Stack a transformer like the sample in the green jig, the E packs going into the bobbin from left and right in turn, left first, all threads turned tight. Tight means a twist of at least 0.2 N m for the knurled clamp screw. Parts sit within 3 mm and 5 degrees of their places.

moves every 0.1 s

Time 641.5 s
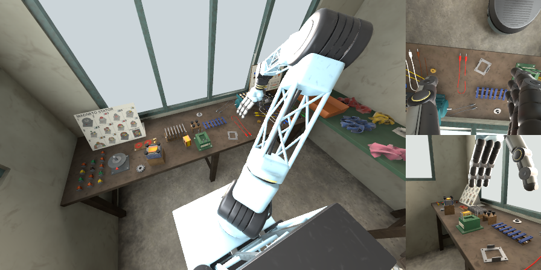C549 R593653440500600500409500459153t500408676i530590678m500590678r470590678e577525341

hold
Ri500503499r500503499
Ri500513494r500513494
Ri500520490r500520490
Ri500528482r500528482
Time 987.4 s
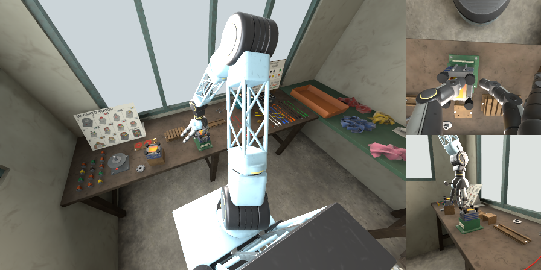C549 R499690412500600500407500464031t500469677i530625657m500523678r470625657e535528355

R501500473t500505499
R510500489t500507499
R523500507t500507499
R518500522t500502500
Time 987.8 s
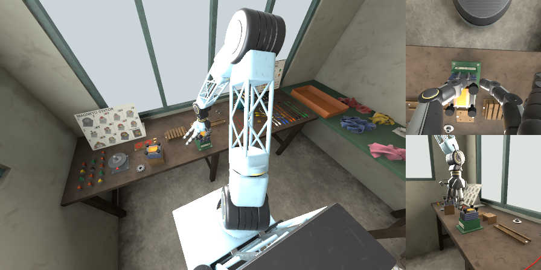C549 R505690410500600500407500464025t500475676i530625657m500523678r470625657e537525352

R501500529
R495500529t500499500
R498501527m500492498
R490500511m500490498
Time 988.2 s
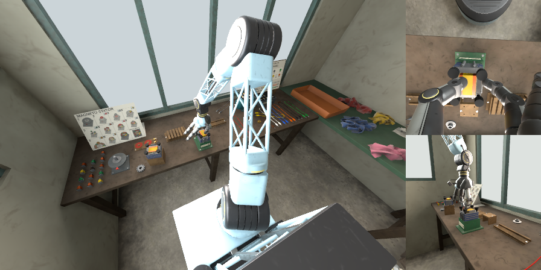C549 R504690420500600499407500464029t500475676i530625657m500527679r470625657e539530357

R476500493m500490498
R481499478m500497500
R499500472m500501500
R506500471
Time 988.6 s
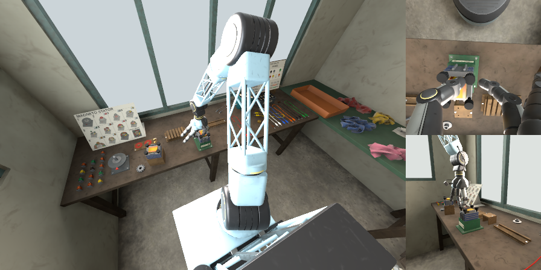C549 R499690414500600500407500464028t500470677i530625657m500522678r470625657e535528355

R501500472t500505499
R510500489t500506499
R523500507t500507498
R519500522t500503499
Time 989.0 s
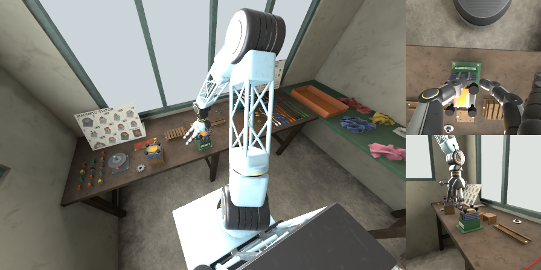C549 R505690410500600500407500464025t500475676i530625657m500523678r470625657e537525352

R501500528t500501500
R495500529t500499500
R498501528m500492499
R490500511m500490498
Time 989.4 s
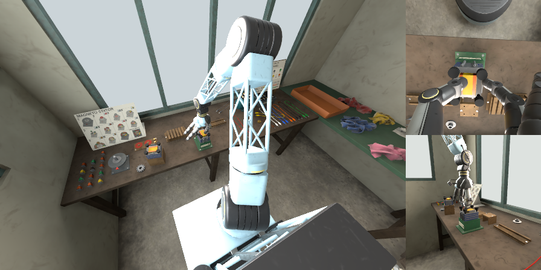C549 R504690420500600499407500464028t500475675i530625657m500526679r470625657e539530357

R476500493m500490498
R481500478m500497499
R499500471m500501500
R506499471
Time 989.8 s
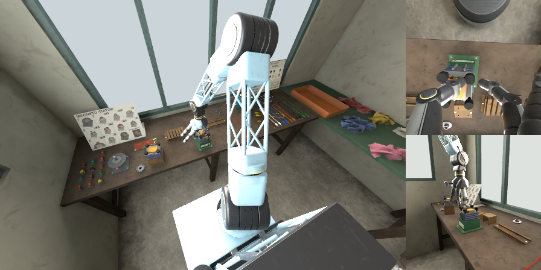C549 R499690414500600500407500464028t500470676i530625657m500521678r470625657e535528354

R502501472
R510501489t500506499
R523501507t500506499
R518500521t500502500
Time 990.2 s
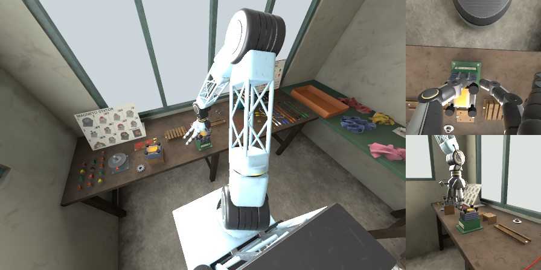C549 R505690410500600500407500464025t500475676i530625657m500523678r470625657e537526352

R501500528
R495500530t500499500
R499500528
R490500511m500490498
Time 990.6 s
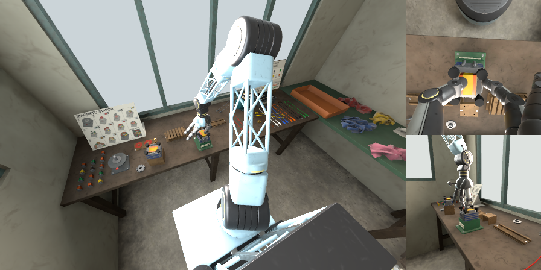C549 R504690420500600499407500464029t500475676i530625657m500526679r470625657e539530357

R476500492m500491498
R481500478m500497499
R499500472m500501500
R506499471
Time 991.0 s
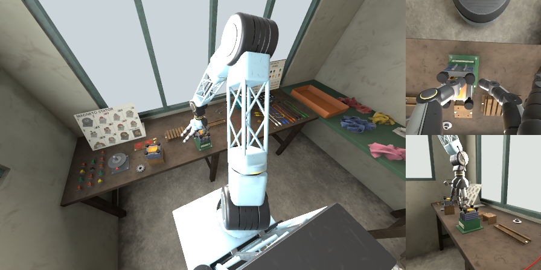C549 R499690414500600500407500464028t500470676i530625657m500522677r470625657e535528355

R501500472t500505500
R510501488t500506499
R524501505t500506499
R524500509t500502499
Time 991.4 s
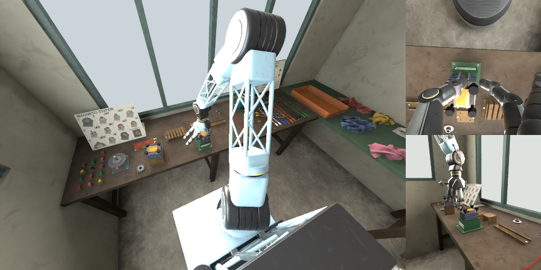C549 R505690409500600500407500464025t500475676i530625657m500523678r470625657e537525352

hold
Rt500499500
hold
hold
